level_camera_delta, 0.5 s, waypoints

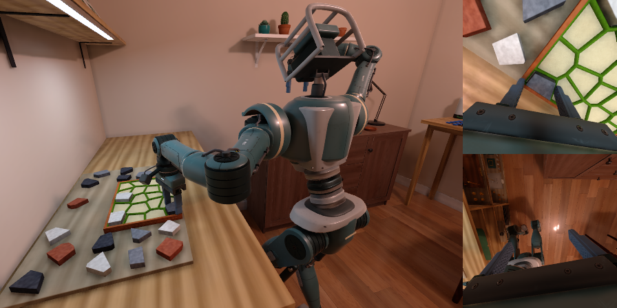R 332 102 1180, 0 100 0, 85 0 53, 110. L -194 417 627, 0 100 1, -68 0 73, 60. Base. Camera 462, 0 36 93, 100 1 0

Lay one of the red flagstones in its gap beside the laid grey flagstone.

R500500500 L488474490500508500497 B500500500
